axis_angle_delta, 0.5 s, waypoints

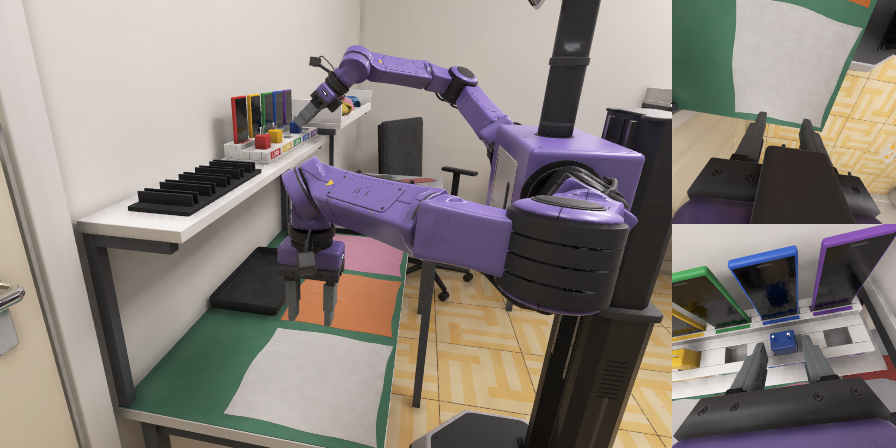R 630 -276 1117, 71 -1 -71, -2 -100 0, 48. L 454 315 882, 1 0 -100, -100 2 -1, 48. Base. Camera 310 873 1254, 18 -92 -35, -98 -19 2

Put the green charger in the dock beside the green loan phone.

right position: -8.3 -1.5 -1.3; rotation: 0.02 0.02 -1.00 15.0; gripper: 5.1
left position: 0.0 0.0 0.0
base: 0.0 0.0 0.0
